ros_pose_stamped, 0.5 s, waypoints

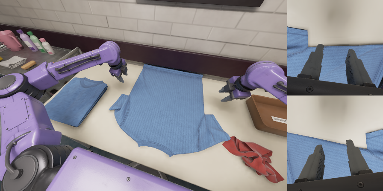R 572 -285 128, 32 0 -95, -92 -25 -31, 42. L 549 286 127, 32 0 -95, 94 -9 32, 42. Base. Head 17 52. Camera 122 23 555, 59 18 -78, 29 -96 0
right_pose: {position: {x: 0.5718, y: -0.2850, z: 0.1278}, orientation: {x: -0.779, y: 0.605, z: -0.128, w: 0.102}}
right_gripper: {position: 0.0416}
left_pose: {position: {x: 0.5491, y: 0.2861, z: 0.1269}, orientation: {x: 0.729, y: 0.665, z: 0.120, w: 0.109}}
left_gripper: {position: 0.0423}
base: {forward: 0.0000, left: 0.0000, turn_left: 0.000}
head: {pan: 0.299, tilt: 0.899}

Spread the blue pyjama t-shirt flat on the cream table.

right_pose: {position: {x: 0.4337, y: -0.3107, z: 0.0524}, orientation: {x: -0.843, y: 0.538, z: 0.000, w: 0.002}}
left_pose: {position: {x: 0.4015, y: 0.3034, z: 0.0525}, orientation: {x: 0.760, y: 0.650, z: 0.001, w: -0.001}}
base: {forward: -0.0001, left: 0.0000, turn_left: 0.000}
